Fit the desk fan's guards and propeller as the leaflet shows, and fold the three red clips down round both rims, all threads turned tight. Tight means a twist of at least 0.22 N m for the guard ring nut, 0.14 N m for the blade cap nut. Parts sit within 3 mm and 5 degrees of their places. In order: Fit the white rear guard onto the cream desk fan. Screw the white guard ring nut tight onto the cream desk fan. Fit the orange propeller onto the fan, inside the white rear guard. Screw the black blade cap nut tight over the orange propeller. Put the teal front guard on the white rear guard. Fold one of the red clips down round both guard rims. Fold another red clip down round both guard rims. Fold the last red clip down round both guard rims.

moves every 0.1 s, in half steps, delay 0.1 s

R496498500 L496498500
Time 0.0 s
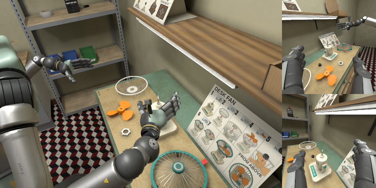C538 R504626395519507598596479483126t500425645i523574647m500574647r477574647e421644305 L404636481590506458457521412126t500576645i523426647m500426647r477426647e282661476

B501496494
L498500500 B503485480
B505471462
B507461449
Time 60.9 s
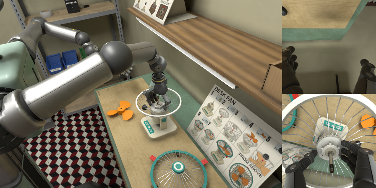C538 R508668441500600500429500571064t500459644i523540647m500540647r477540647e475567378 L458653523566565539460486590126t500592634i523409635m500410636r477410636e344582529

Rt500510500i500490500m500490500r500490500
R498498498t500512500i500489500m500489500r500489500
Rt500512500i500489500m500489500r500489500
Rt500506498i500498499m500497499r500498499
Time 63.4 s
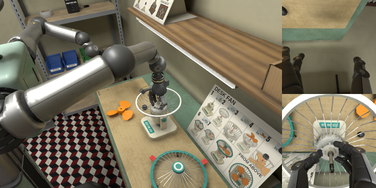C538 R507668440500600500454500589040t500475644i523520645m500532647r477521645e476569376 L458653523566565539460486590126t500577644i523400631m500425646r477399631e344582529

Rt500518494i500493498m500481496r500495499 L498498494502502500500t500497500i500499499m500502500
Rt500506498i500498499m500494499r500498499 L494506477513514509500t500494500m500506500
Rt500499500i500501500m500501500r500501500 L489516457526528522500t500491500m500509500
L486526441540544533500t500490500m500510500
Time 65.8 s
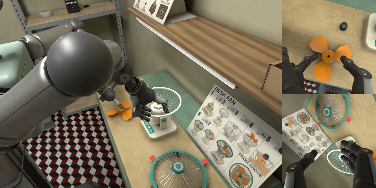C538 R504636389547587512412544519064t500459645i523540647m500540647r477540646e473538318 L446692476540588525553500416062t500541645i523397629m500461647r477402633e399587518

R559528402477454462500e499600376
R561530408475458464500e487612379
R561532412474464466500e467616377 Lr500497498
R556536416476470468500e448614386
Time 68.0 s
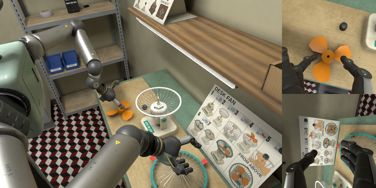C538 R529652351574564519447574459064t500459645i523540647m500540647r477540646e456581266 L447693476540588525554500416062t500541645i523397629m500461647r477401632e399587518

L496528502
L496536502502500500500e498536500
L496536502e490544501
L496532502e488536501
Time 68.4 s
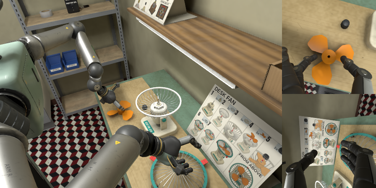C538 R529652351574564519447574459064t500459645i523540647m500540647r477540646e456581266 L446698476540588525554500416062t500541645i523397629m500461647r477401632e398591518

L498526502
L498514500
hold
hold
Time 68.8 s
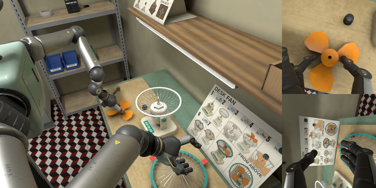C538 R529652351574564519447574459064t500459645i523540647m500540647r477540646e456582266 L446704476540588526554500416062t500541645i523397629m500461647r477401632e397597519

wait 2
Lt500497500m500504500r500497497
Lt500493500m500507500
L498498500500498500500t500490500m500510500
Lt500496499i500501501m500506499r500497497
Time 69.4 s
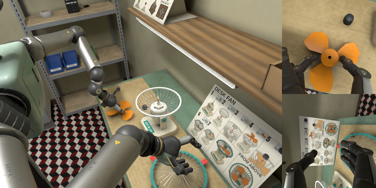C538 R529652351574564519447574459064t500459645i523540647m500540647r477540646e456582266 L446703476540588526554500416054t500537645i523397629m500465647r477401632e397597519

Lt500484497i500505504m500523494r500499499
Lt500498500i500500501m500502500r500496496
Lt500497500m500503500r500496496
Lt500488497i500502502m500517495r500498498
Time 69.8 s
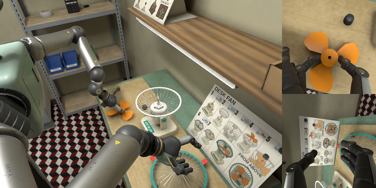C538 R529652351574564519447574459064t500459645i523540647m500540647r477540646e456582266 L446703476539588526554500416043t500533645i523399631m500471646r477402633e397597518

Lt500479494i500506505m500530489r500501501
Lr500504503
L498486500t500481495i500506505m500527491r500505504
L498460500500502500500t500484496i500507505m500523493r500505504
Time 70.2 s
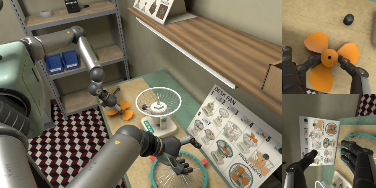C538 R529652351574564519447574459064t500459645i523540647m500540647r477540646e456582266 L446703476539588526554501416040t500531644i523404634m500473646r477406636e397597518

L498430500500504500500t500486497i500507505m500520494r500505503
L496404500500506500500t500487497i500507504m500519495r500503502
L496392500500508500500t500488497i500507504m500517495r500503502
L498386500500510500500t500489498i500507504m500516496r500504502e479422509
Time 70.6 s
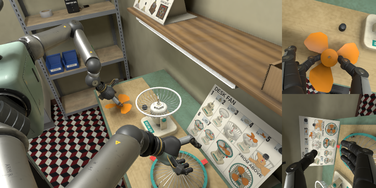C538 R529652351574564519447574459064t500459645i523540647m500540647r477540646e456582266 L446687476540588524551500414041t500531645i523412640m500472646r477411640e395589520

L500384500500510500500i500507504r500503502e471420508
L502386498500510502500t500490498m500515496r500502501e472410500
L511388491500510502500r500503501e478410492
R498496500 L521392482500512500500r500502501e485408481
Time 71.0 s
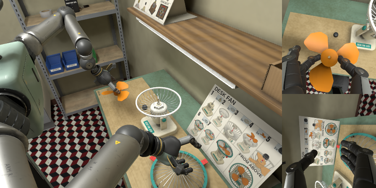C538 R529652351574564519447574459064t500459645i523540647m500540647r477540646e456581266 L447662476542589521544500410041t500531645i523419644m500472646r477414642e389571521

L540402469500512500500i500501500m500514496r500503501e504410468
L559420456500512500500r500504502e529432460
L576440445500512500500t500491498i500501500e551456454
L585464440500512500500i500502501r500504502e568474449
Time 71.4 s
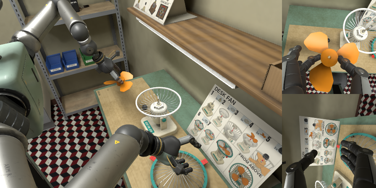C538 R529652351574564519447574459064t500459645i523540647m500540647r477540646e456581266 L458643468543589517536500407041t500531645i523421645m500472646r477419644e390553515

L589482438500512500500
L591494436500512498500
L589502436500510498500
L585506440500508498500
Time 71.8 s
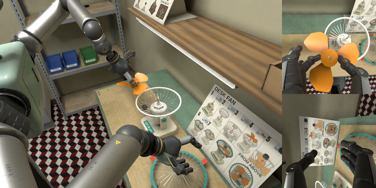C538 R529652351574564519447574459064t500459645i523540647m500540647r477540646e456581266 L476640456544589514529500404041t500531645i523422645m500472646r477421645e406549504

L570514449500508498500
L549522465
L525520484
L506508496
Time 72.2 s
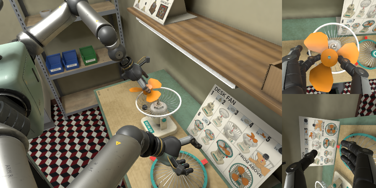C538 R529652351574564519447574459064t500459645i523540647m500540647r477540646e456581266 L492643445545589512524501403041t500531645i523423645m500472646r477422645e419552493

hold
hold
hold
L498498500500502500500
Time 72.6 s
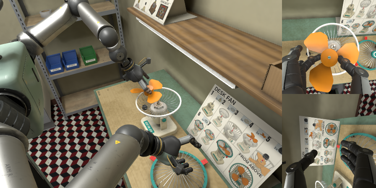C538 R529652351574564519447574459064t500459645i523540647m500540647r477540646e456581266 L493644444546588512524501403041t500531645i523423645m500472646r477422645e420553492

L500498500
L514498499e507500490
L529498494498500498500e513502483
L539498493
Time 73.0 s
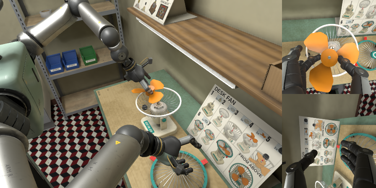C538 R529652351574564519447574459064t500459645i523540647m500540647r477540646e456581266 L496644444546588511523500403041t500531645i523423645m500472646r477422645e420553491

L537500493500502498500
L527508494500502498500
L512516499
L504518500500500498500
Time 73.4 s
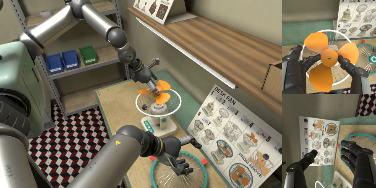C538 R529652351574564519447574459064t500459645i523540647m500540647r477540646e456581266 L503646442547588511522500403041t500531645i523423645m500472646r477422645e424555487

L498518502
L496518502
L496518500
L498518500
